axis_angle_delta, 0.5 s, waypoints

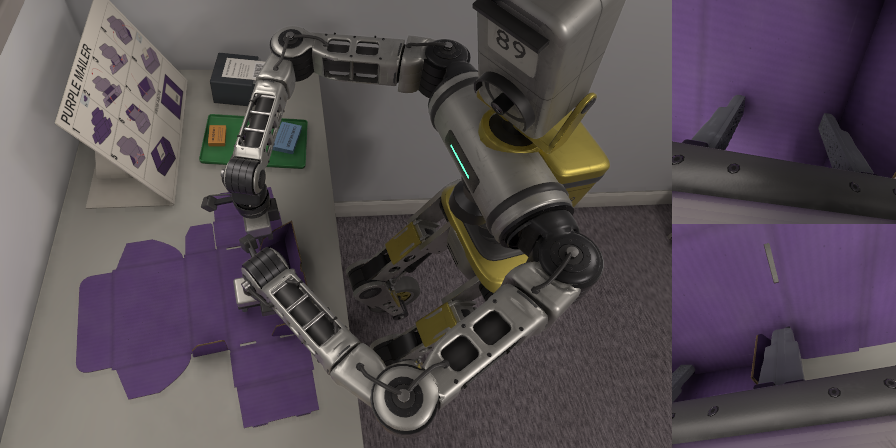R 437 -101 26, -10 5 -99, -3 -100 -5, 0. L 458 40 16, -1 -18 -98, -100 4 0, 80. Base. Camera 495 419 892, -21 -50 -84, -96 27 8

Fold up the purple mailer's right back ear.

right position: 7.6 -7.7 0.2; rotation: -0.44 -0.90 -0.01 4.7
left position: 0.1 0.1 -1.5; rotation: 0.51 -0.58 0.64 0.2; gripper: 8.0
base: 0.0 0.0 0.0
